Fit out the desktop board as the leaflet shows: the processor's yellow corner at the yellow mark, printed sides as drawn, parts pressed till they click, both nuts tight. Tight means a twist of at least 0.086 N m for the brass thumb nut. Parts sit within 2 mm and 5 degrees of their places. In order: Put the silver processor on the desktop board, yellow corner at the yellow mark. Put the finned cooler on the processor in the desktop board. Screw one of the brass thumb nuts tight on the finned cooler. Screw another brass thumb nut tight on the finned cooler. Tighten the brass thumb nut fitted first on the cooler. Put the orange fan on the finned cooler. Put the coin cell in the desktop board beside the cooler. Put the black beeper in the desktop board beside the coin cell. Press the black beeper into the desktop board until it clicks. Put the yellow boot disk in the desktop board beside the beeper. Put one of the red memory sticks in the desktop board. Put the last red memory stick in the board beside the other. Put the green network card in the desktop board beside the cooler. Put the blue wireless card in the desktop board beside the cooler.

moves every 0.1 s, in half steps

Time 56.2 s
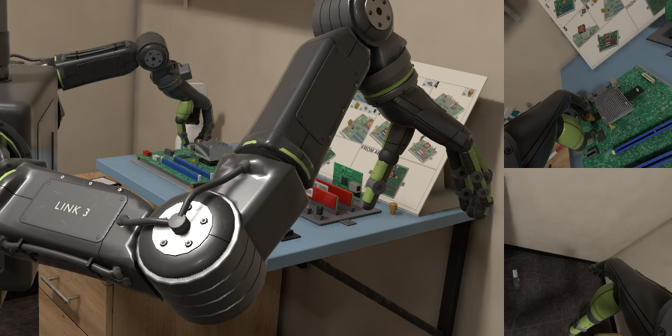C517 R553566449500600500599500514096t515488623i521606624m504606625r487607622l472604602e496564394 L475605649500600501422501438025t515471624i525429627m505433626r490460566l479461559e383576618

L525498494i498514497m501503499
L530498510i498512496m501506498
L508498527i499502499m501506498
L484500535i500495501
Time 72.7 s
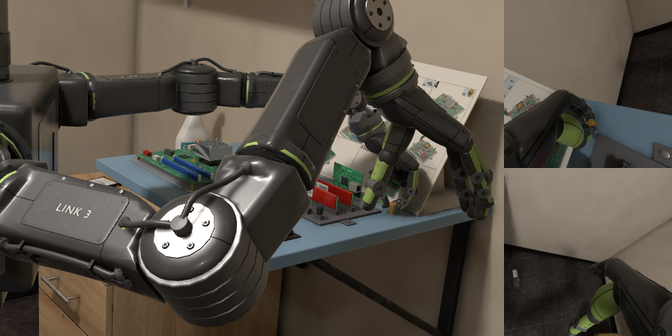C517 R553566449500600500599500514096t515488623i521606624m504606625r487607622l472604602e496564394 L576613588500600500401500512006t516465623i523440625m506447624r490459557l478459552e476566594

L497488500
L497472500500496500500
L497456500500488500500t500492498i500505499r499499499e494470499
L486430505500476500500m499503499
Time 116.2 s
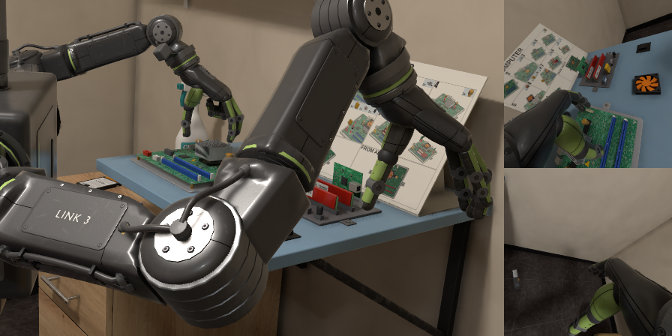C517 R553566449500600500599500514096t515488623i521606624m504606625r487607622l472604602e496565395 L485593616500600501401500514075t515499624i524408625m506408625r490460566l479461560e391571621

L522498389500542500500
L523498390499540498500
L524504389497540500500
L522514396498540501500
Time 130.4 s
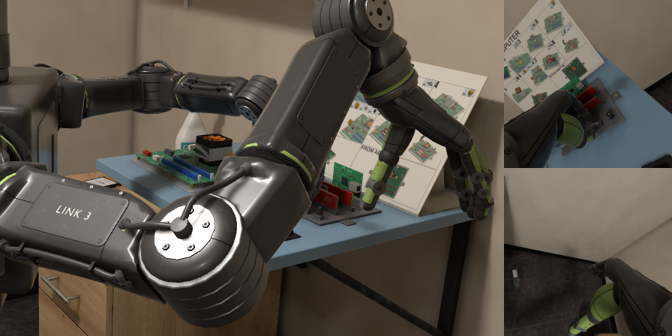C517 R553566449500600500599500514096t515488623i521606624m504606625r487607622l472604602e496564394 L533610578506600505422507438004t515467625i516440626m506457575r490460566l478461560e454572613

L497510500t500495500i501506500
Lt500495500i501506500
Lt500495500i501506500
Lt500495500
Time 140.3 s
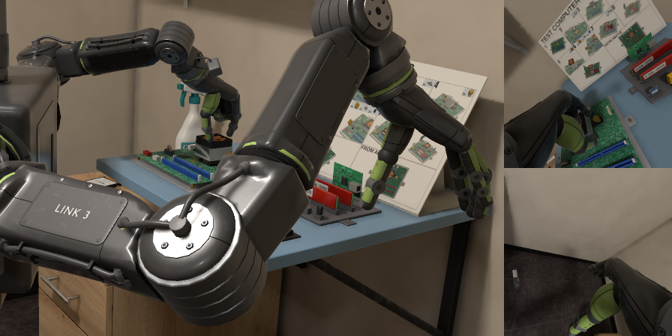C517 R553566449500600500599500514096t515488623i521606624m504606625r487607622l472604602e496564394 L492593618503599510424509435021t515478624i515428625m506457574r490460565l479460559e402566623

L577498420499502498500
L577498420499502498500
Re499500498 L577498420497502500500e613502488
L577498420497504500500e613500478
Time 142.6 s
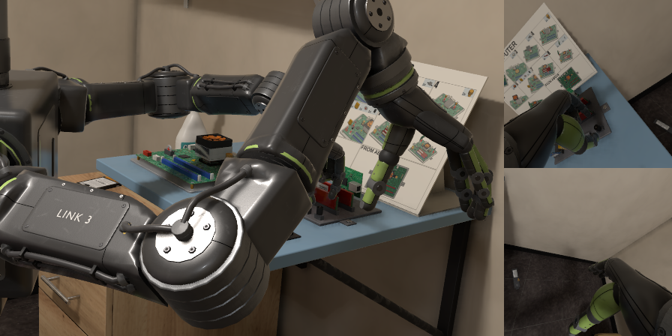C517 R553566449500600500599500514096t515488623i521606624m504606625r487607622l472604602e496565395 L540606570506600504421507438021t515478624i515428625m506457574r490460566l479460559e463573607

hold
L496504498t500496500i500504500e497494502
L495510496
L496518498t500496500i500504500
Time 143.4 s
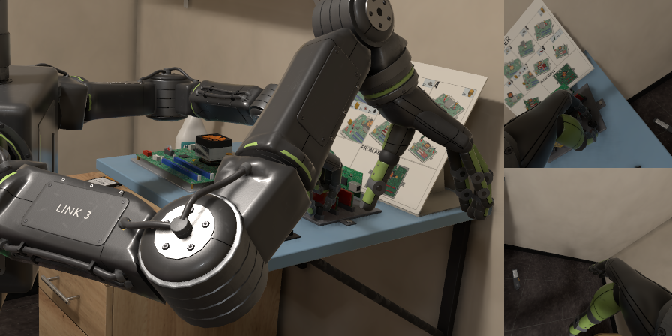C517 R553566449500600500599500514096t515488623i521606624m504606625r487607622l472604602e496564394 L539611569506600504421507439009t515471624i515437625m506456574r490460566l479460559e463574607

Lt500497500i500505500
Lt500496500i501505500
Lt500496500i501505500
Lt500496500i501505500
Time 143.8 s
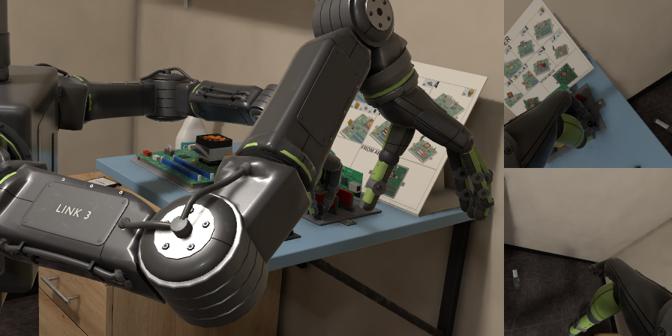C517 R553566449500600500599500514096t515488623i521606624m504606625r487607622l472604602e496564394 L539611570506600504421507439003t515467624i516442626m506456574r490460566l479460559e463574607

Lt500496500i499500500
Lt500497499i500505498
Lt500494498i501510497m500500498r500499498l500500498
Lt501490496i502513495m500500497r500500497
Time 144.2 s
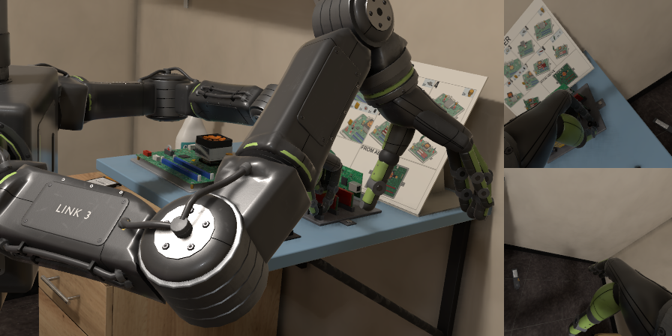C517 R553566449500600500599500514096t515488623i521606624m504606625r487607622l472604602e496564394 L539611570506600504421507438001t515466624i516443626m506456573r490460565l479460558e463574607

Lm500500497r500500497l501500497
Lt501489497i502512496m500500497r500500497
Lm500500497r500500497l501499498
Lt501490498i502510497m500500497r500500497l500500498
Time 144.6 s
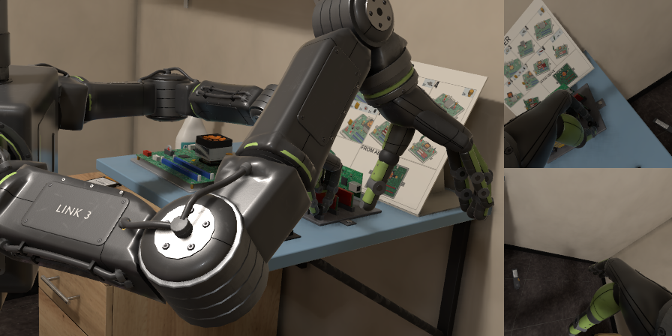C517 R553566449500600500599500514096t515488623i521606624m504606625r487607622l472604602e496564394 L539611570506600504421507438001t515465624i516443626m507456569r490460561l479460555e463574607

L497494500t500494499i501507498m500500497r500500497l500500498
L497490500t500496499i501506498m500500497r500499498l500500498
L498480501l500499499
L495468504r500498500
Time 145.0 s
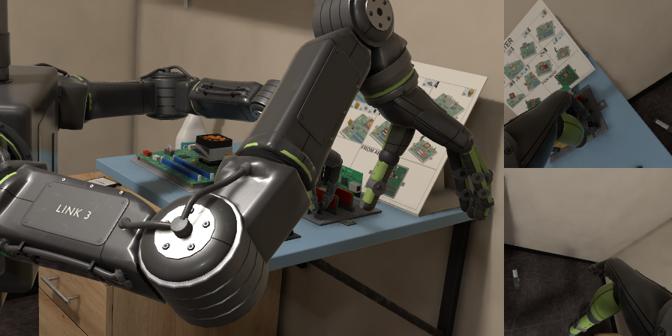C517 R553566449500600500599500514096t515488623i521606624m504606625r487607622l472604602e496564394 L539609570506600504421507438002t515467625i516444626m507456566r490459559l479459553e463573607

L478452517500498500500t501494498m500500501
L457442532
L434456549
L418478564t501493498
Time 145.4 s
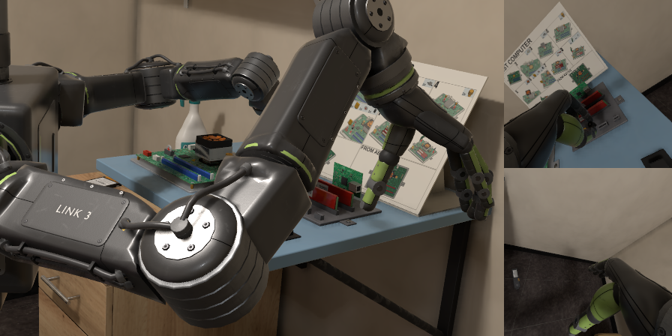C517 R553566449500600500599500514096t515488623i521606624m504606625r487607622l472604602e496564394 L528599578506600505422508438002t515466624i516443626m507456567r490458559l479459553e455570613

L413492570i501507498
L412496569498498501500t501492498i501508498m500500499r500500499
L412498569t501491497i501509497m500500498l500500499
L412498569r500499498
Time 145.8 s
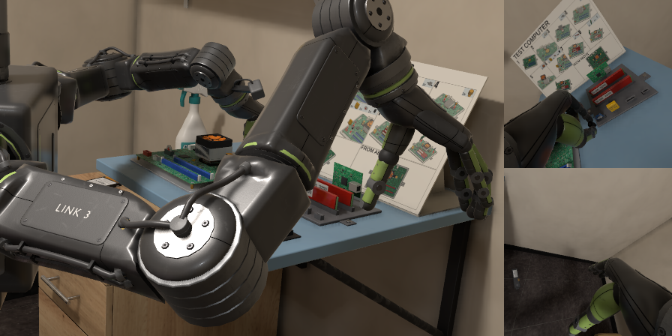C517 R553566449500600500599500514096t515488623i521606624m504606625r487607622l472604602e496564394 L509599594506600504423507437001t515466624i516444626m507456565r490458558l478459553e431569622

L412498569m500499498l500499499
L412498569500498500500t500494499i501505499m500500499
L412498569m500500501r500501501l501500501
L412496569i501506498e368488481
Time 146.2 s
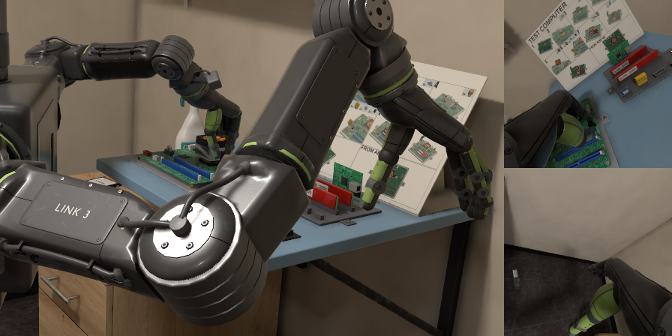C517 R553566449500600500599500514096t515488623i521606624m504606625r487607622l472604602e496564394 L490599609506600504423507436002t515466624i516443626m507456565r490458558l479459553e402566624

L412496569498498501500m500500502r500501502e373494470
L412498566
L413498568
L413500568t501494498
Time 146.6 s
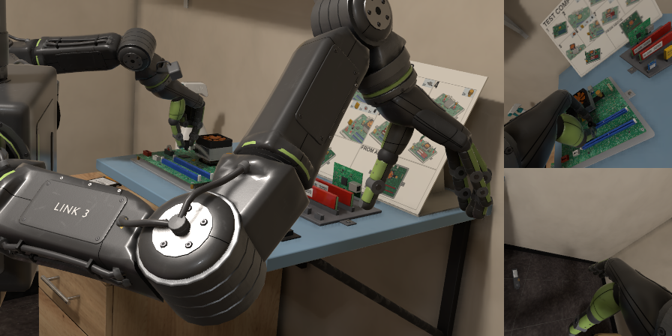C517 R553566449500600500599500514096t515488623i521606624m504606625r487607622l472604602e496564394 L471599624505600504424506436002t515466625i516443626m507456567r490458559l479459553e376565615

L413504568500498500500l500501501
L423512560t501493498i501507498e430512450
L447520542t501492498i501508498m500500499r499500499l500500499e452510463
L473524520t501491497i501509497m500500498r499499498e474504479
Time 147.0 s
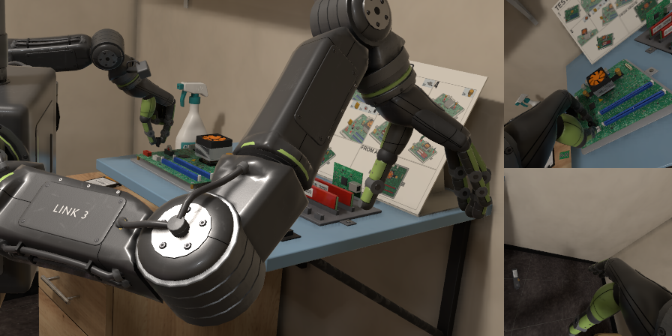C517 R553566449500600500599500514096t515488623i521606624m504606625r487607622l472604602e496564394 L456603635506600504424507435001t515466624i516443626m507456566r490458559l479459553e361566604

L489520508t501492498i501508497l500499498e488504491
L498510501t501495499i501506498
Lm500500501r500500501l500500501
L502500499
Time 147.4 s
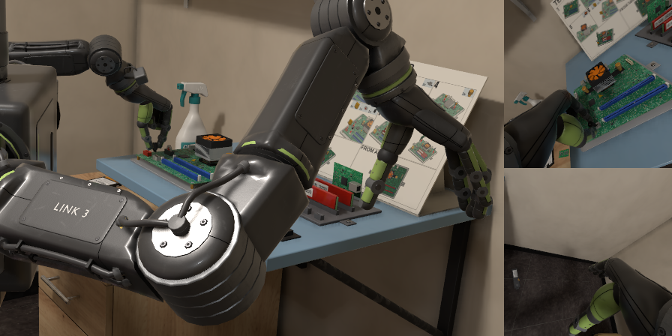C517 R553566449500600500599500514096t515488623i521606624m504606625r487607622l472604602e496564394 L455605636505600504424506435002t515466625i516443626m507456565r490458558l478459553e359566603

L502500499t501494498
hold
hold
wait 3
L503498498
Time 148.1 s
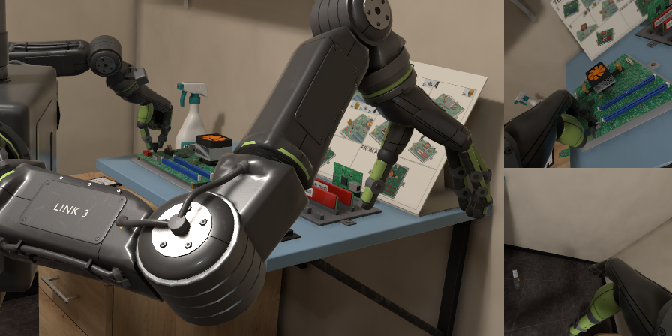C517 R553566449500600500599500514096t515488623i521606624m504606625r487607622l472604602e496564394 L455605636505600504424506435002t515466624i516443626m507456566r490458559l478459553e360566603

hold
hold
hold
L501500502500502500500
L502502503500504500500
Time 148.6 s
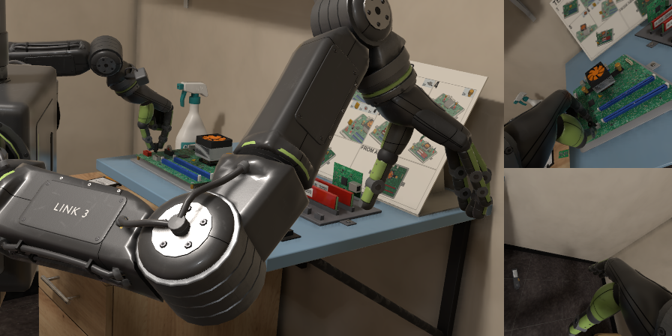C517 R553566449500600500599500514096t515488623i521606624m504606625r487607622l472604602e496564394 L456605636505600504424506436002t515466624i516443626m507456566r490458559l478459553e360566603

L504504505500504500500
L504506505501504502500
L502506503
L502506499
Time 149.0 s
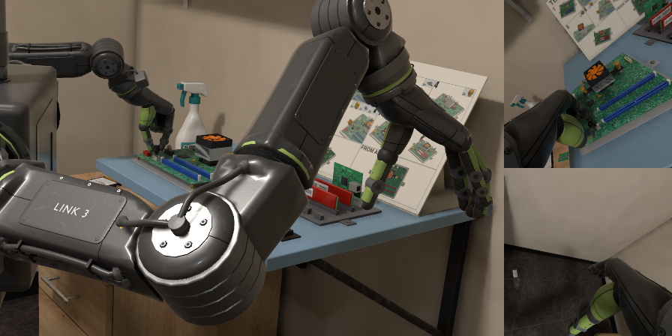C517 R553566449500600500599500514096t515488623i521606624m504606625r487607622l472604602e496564394 L456607637505600504422506438002t515466624i516443626m507456566r490458559l478459553e360566604

L500508497
L500508497
hold
hold
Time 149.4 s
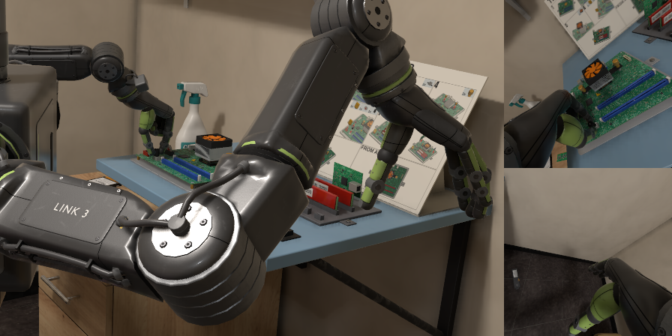C517 R553566449500600500599500514096t515488623i521606624m504606625r487607622l472604602e496564394 L456609637505600504422506438002t515466624i516443626m507456566r490458559l478459553e360566604

hold
Lt500497499i500503499
Lt499500500i500501500
Lt500502500i500498500
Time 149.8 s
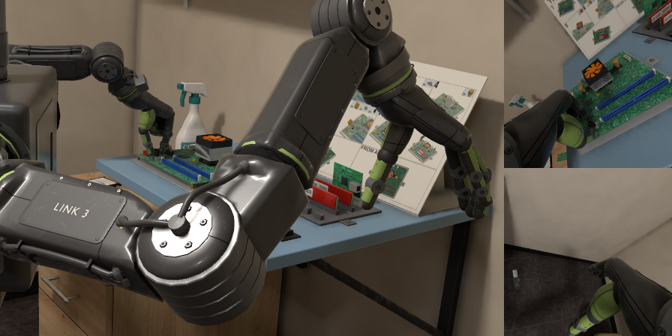C517 R553566449500600500599500514096t515488623i521606624m504606625r487607622l472604602e496564394 L456609637505600504422506438003t515467624i516443626m507456566r490458559l478459553e360566604

Lt500504500i499496500
Lt501507500i499491499m500500502r500500502l500500501
Lt500505500m500501505r500501504l501501504
Lt500501500i500496500r500501504
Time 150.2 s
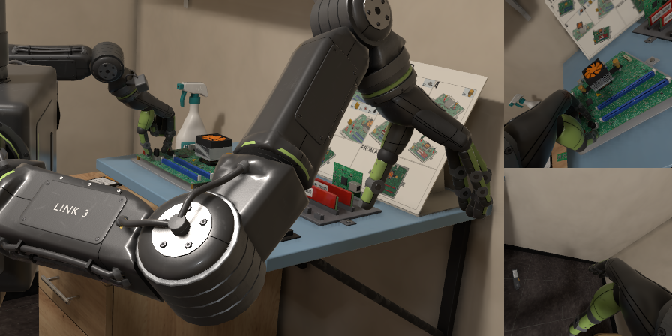C517 R553566449500600500599500514096t515488623i521606624m504606625r487607622l472604602e496564394 L456609637505600504422506438013t515473624i515435625m507456570r490459562l478460556e360566604

Li500499500m499501505r500502503l500500502
L500494500m499500502r500501503l500500502
L500488500m500500502r500500502
L502482499m500500502r500500502
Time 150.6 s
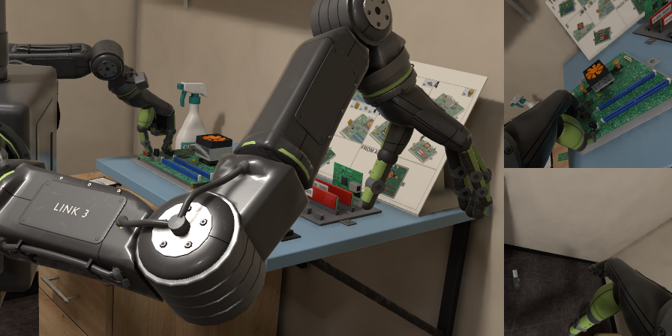C517 R553566449500600500599500514096t515488623i521606624m504606625r487607622l472604602e496564394 L456607637505600504422506438011t515472624i515434625m506457573r490460565l478460558e360566604

L502478499
L491480492500502500500l500501501
L471486482500502497500
L468492481500502497500l501501501
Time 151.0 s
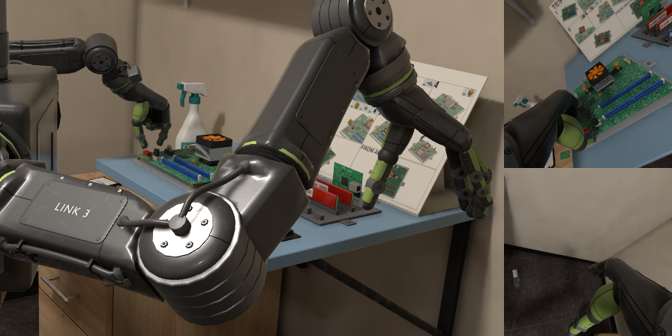C517 R553566449500600500599500514096t515488623i521606624m504606625r487607622l472604602e496564394 L453604635506600504422507438011t515472624i515434625m506457574r490460566l478461559e358566601

hold
L498498497
hold
hold
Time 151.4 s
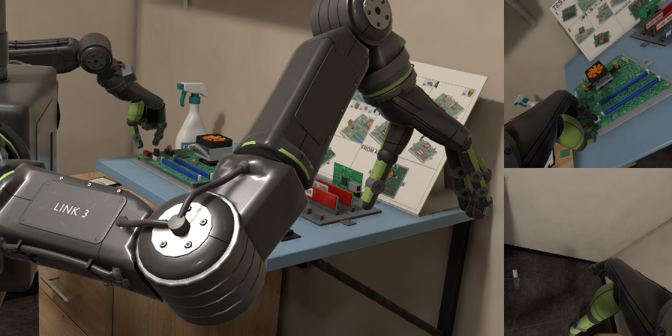C517 R553566449500600500599500514096t515488623i521606624m504606625r487607622l472604602e496564394 L452604634506600504421507439011t515472624i515434625m506457574r490460566l479461560e356566599

L500504500
L500510500
L498516501
L497518500e499512498
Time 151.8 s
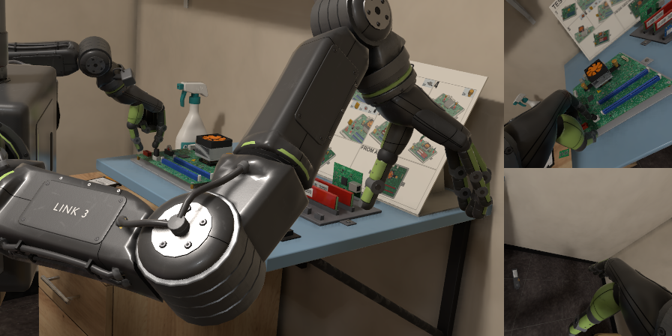C517 R553566449500600500599500514096t515488623i521606624m504606625r487607622l472604602e496564394 L451606635507600505421508439011t515472624i515435625m506457574r490460566l479461560e355566599

L496524498e499512498
L496530498
L496532498
L497532500i500500501
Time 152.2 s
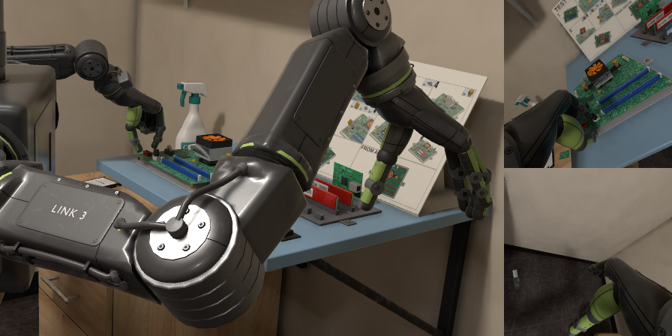C517 R553566448500600500599500514096t515488623i521606624m504606625r487607622l472604602e496564394 L451606635509599506422511439011t515472624i515435624m506457574r490460566l479461560e354568598

L500530500496500508500i500500502
L500526500
L500514497
L500502497i500498501
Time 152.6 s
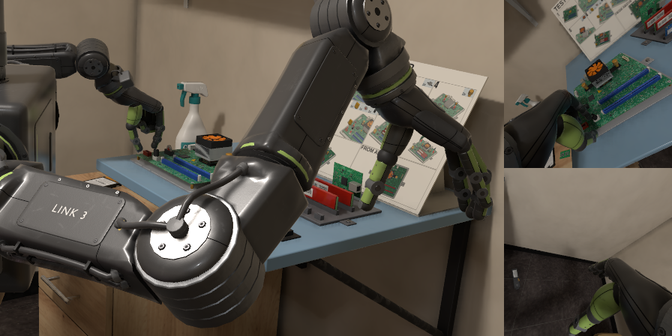C517 R553566448500600500599500514096t515488623i521606624m504606625r487607622l472604602e496564394 L451606635507600506422509439011t515472624i515435626m506457574r490460566l479461560e355567598

L503490498i500498501
L503482498
L503482498i500500499
hold
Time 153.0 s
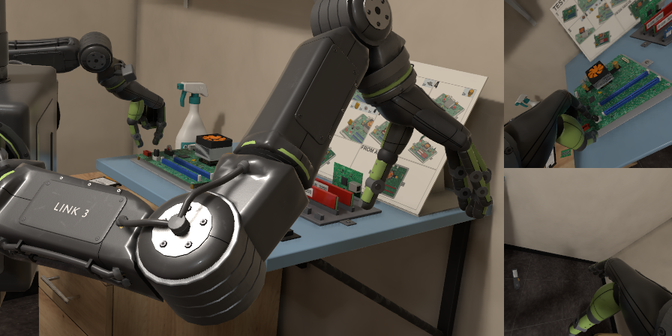C517 R553566449500600500599500514096t515488623i521606624m504606625r487607622l472604602e496564394 L451603635506600505421507439011t515472624i515435626m506457574r490460566l479461560e356566599

hold
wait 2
Lt500504501i500494501m500500504
Lt500516502i500483502m499496521
Lt500530501i502470501m498473542
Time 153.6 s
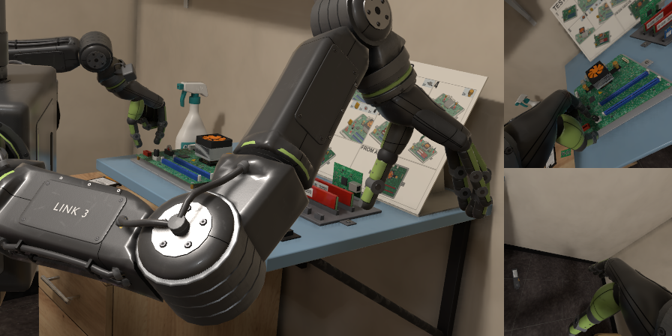C517 R553566449500600500599500514096t515488623i521606624m504606625r487607622l472604602e496564394 L451603635505600504421507439021t515478625i515427627m506457582r490460566l479461560e356566599

Lt500533498i506470498m498449543
Lt500524497i506479497m501445526
Li506489497m502467506
Li503496499m502484500
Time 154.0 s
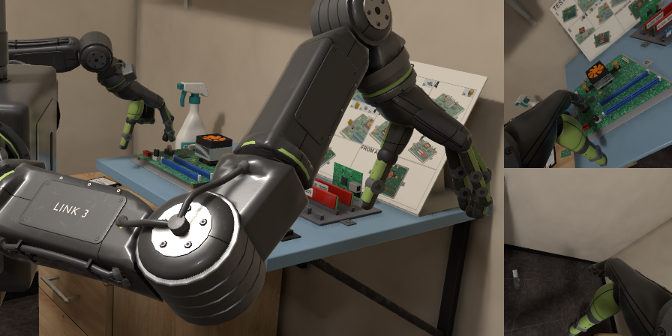C517 R553566449500600500599500514096t515488623i521606624m504606625r487607622l472604602e496564394 L451603635505600504421507439096t515511623i522395625m505400626r490460566l479461560e356566599

hold
hold
L500488497t500487501i500513501m500511500
L505478496t500483501i500512501
